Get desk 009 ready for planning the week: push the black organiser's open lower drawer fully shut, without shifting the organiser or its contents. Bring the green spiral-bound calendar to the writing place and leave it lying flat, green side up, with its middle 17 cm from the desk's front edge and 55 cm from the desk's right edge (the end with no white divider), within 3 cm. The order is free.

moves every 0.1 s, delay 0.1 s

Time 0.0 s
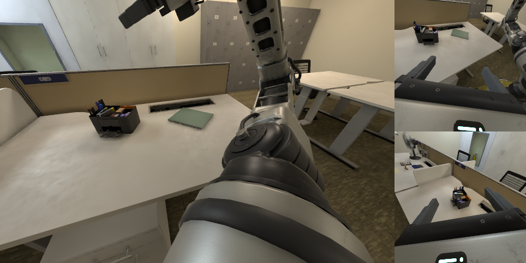C535 R466487350416528547536465586110e553526347 L409522258540538583590502457110e398555167

hold
R500502502499501500500
R501506506498503500500
R503514512497507500500
R504522519495510501486
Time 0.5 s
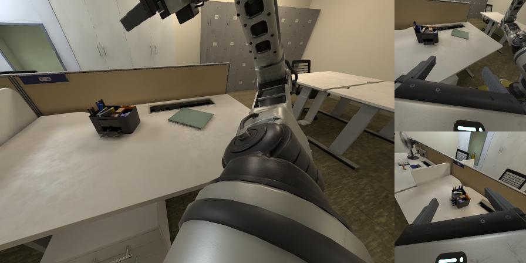C535 R466489352418529549539466586110e552528348 L409522258540538584590502457110e398555167

R505527525493513501500
R506532528492516500482
R508533529492517500500
R508534530492517500481e495527497
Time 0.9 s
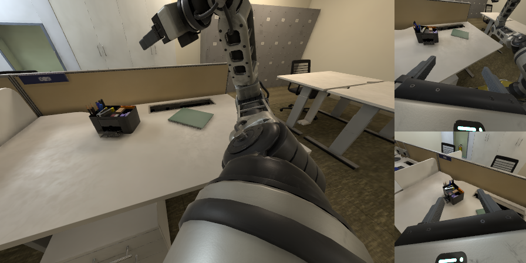C535 R469502362429534562557476579078e540542353 L409522258540538583590502457110e398555167

R507534529492517500500e507519494
R508533528492517500482e510517494
R508533528491516500500e509515494
R507534529491516501482e510511493
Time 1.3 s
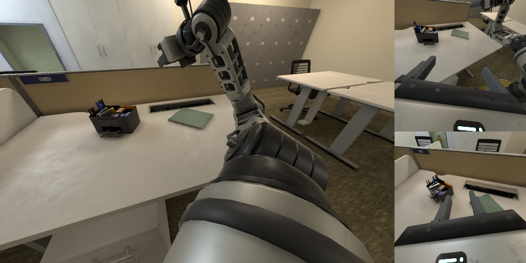C535 R473516375446542573575485565041e540552351 L409522258540538584590502457110e398555167

R508533528492517501500e511506494
R508533527492517500484e512503495
R507533527492516500500e509502496
R508533527492516500495e510499497
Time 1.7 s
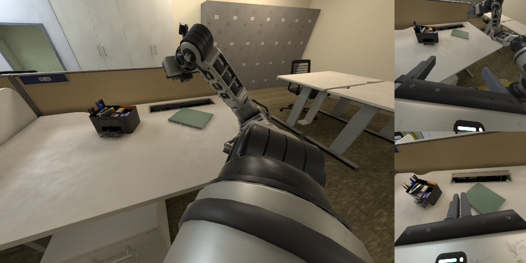C535 R476532388464551578589494545005e544556348 L409522258540538584590502457110e398555167

R508534527492516500500e508494499
R507533526492516501500e503493501
R507533526492516501500e501494502
R508533526492516501500e503485503
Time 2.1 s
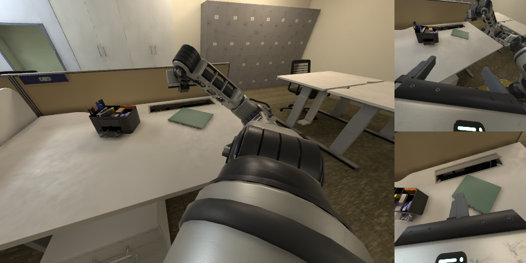C535 R479546400483561578597499522000e547554347 L409522258539538584590502457110e398555167

R508533525491516501500e502476505
R507533524492516501500e497479506
R507533524492516500500e492487506
R508533525492516501500e485499506
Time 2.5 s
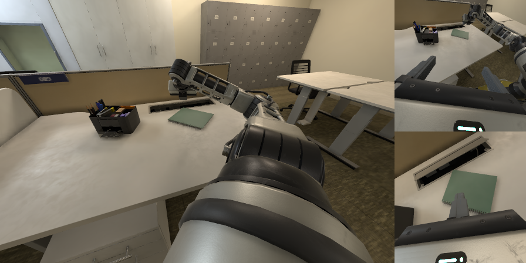C535 R483562411501570571600501497000e548547349 L409522258540538584590502457110e398555167

R509533524492516501500e478513505
R508534523492515501500
R506533522493512501500
R505532521496507500500
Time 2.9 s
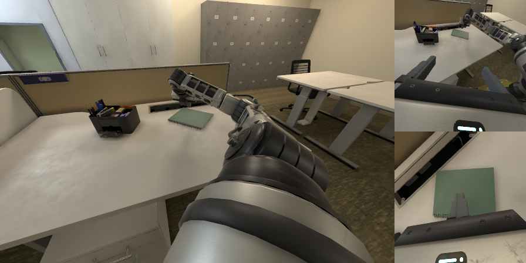C535 R487576422516579560596501473000e539550351 L409522258539538584590502457110e398555167

R504525517498503500500
R503517512
R501510507
R500505503
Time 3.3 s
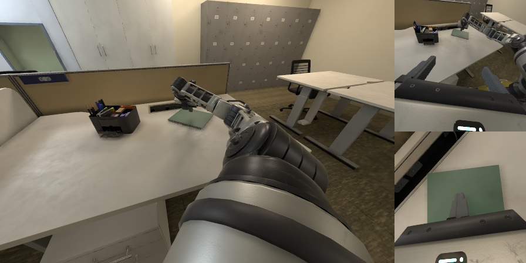C535 R489586429519580556595500468000e533555351 L409522258540538584590502457110e398555167

R500502501
hold
hold
R500501501
R501505501
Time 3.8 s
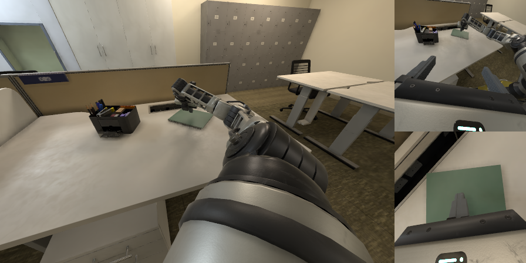C535 R489587429519580557595500469000e533556351 L409522258540538583590502457110e398555167

R501510501
R501515501
R501517501
R501513501
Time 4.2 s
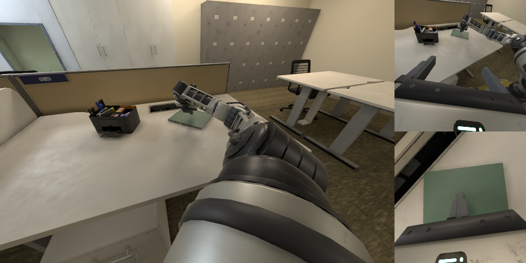C535 R490591430519580557595500469000e533557351 L409522258540538584590502457110e398555167

R500508500
R499505495
R498504489499499500500
R497504479498497500500
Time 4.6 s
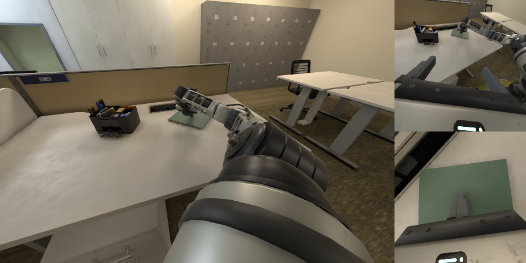C535 R490594430519580557595501469000e533558351 L409522258540538584590502457110e398555167

R496504470497496500500
R494504462496495501500
R493504456495494501500e521491496
R493504453495494500500e519490496
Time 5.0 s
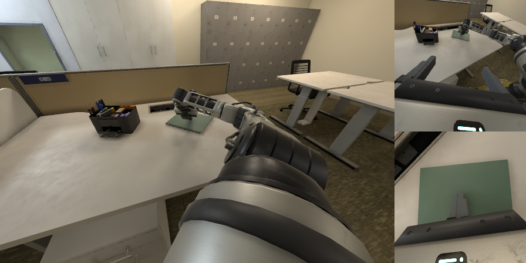C535 R488594418515581557597501474000e541555349 L409522258540538583590502457110e398555167

R493504453495494500500
R493504453495494500500
R493504453495494500500
R493504452495494500500
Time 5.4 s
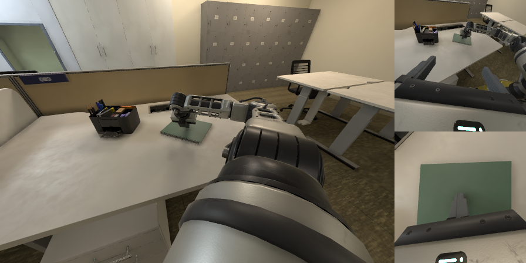C535 R484595398509584554599500483000e549550348 L409522258540538583590502457110e398555167

R493504452495493500500
R493504452496493500500
R493505453496494500500
R493505454495494500500
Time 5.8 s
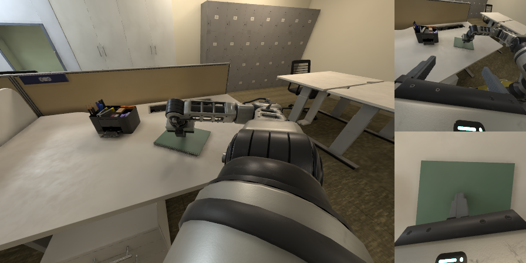C535 R481595378503586551600500493000e551550347 L409522258540538583590502457110e398555167

R494504456495494500500e495500502
R495504464496495499500e493497504
R496504473496497499500e493501503
R498504482497498500500
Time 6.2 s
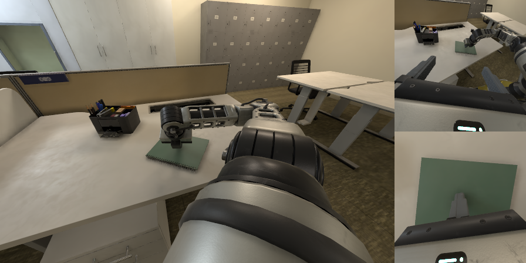C535 R478595360499588547600500501000e549550348 L409522258540538584590502457110e398555167

R499504488
R500504494498499499500
hold
hold
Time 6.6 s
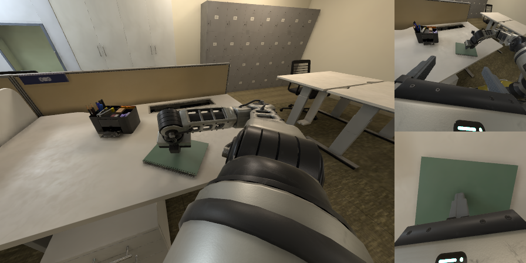C535 R477595355498589546600500503000e547551348 L409522258540538584590502457110e398555167

R500498498e499494502
R498490499e496491504
R491476501500500501500e488502504
R483467502e475517504
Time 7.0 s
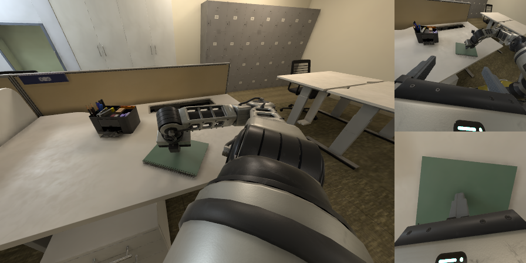C535 R477593355499590545600500503000e547549349 L409522258540538584590502457110e398555167

R470472503501501503500e461522505
R459481503502501504500e454512507
R452489503502501504500e453504507
R449493504502501505500e453502503
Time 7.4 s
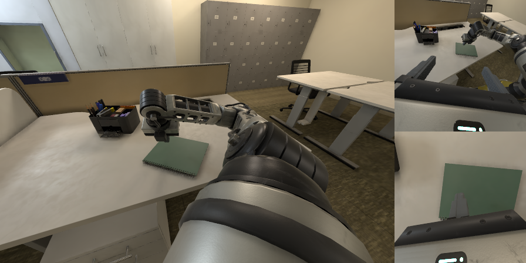C535 R464581356496589546600504502000e532556351 L409522258540538583590502457110e398555167

R447496504502501506500e456498501
R446498504503501506500e459491501
R446498504503501506500e460487499
R446497504502501506500e461484497
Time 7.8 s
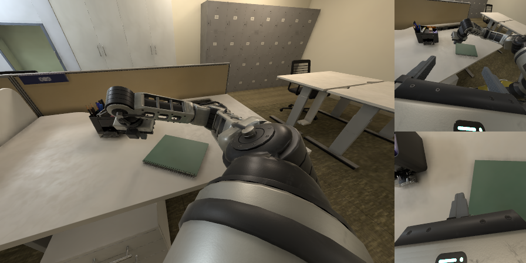C535 R441579358491587549599510501000e511555353 L409522258539538584590502457110e398555167

R446498505502500506500e462482495
R446499505502500506500e464486492
R447501506502501506500e463495487
R448505508502501506500
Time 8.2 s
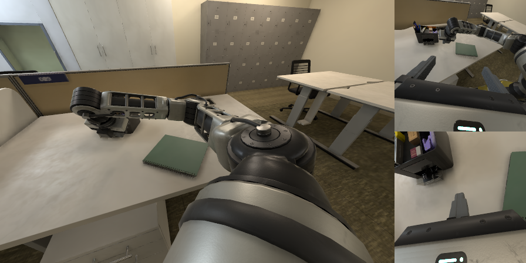C535 R418578360485584552598517500000e494548350 L409522258539538584590502457110e398555167

R451513511502501506500
R455520515502500505500
R468524516501500504500
R482524514
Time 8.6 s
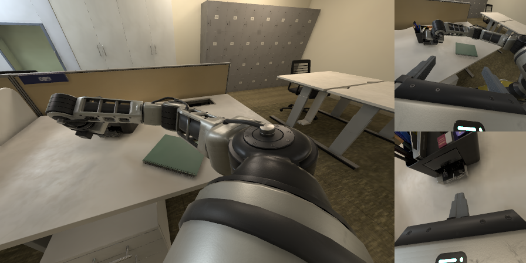C535 R396583365480581555597524499000e478548342 L409521258539538584590502457110e398555167

R493520510
R498513506
R499507503
R500504502
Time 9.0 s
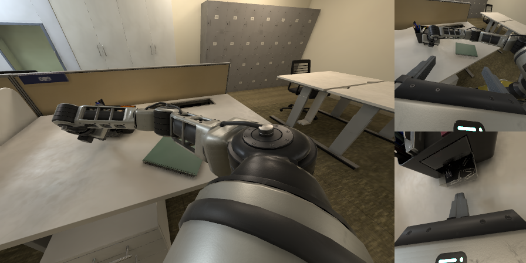C535 R392591370479581555597526499000e475550339 L409522258540538584590502457110e398555167

hold
hold
hold
R500501504
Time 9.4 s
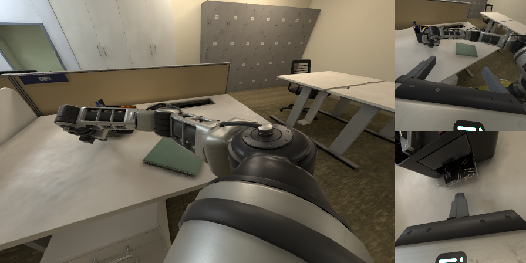C535 R391592370479581555597526499000e475551339 L409522258540538583590502457110e398555167

R501501507
R502501510
R501501513
R501501514
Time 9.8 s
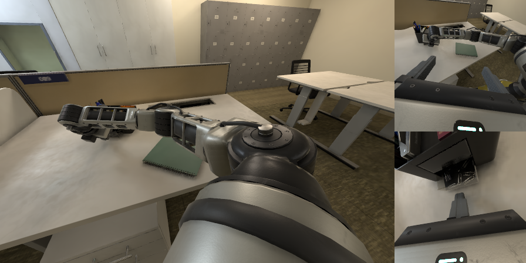C535 R392592373479581555597526499000e476551340 L409522258540538583590502457110e398555167

R501500514
R500500514
R500500514
R500500513
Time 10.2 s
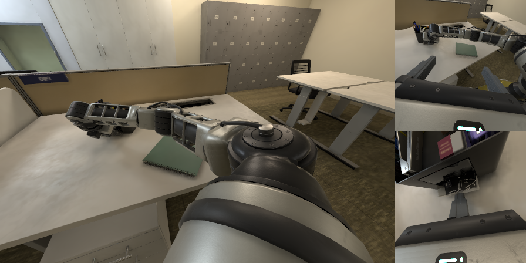C535 R392592379479581555597526499000e475550340 L409522258540538584590502457110e398555167

R500500513
R500500510
R500500508
R500500506
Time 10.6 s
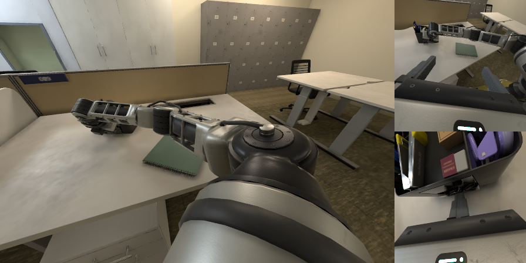C535 R392592385479581555597526499000e475549339 L409522258540538584590502457110e398555167

R500500504
hold
R500500502
hold
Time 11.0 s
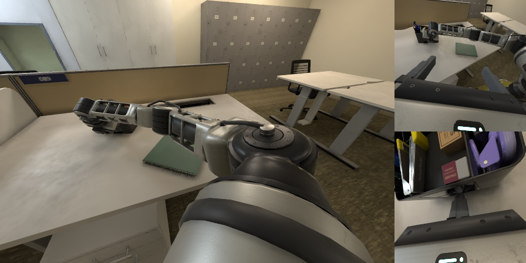C535 R392592386479581555597526499000e474549339 L409522258540538584590502457110e398555167

hold
hold
R501499495
R502498488
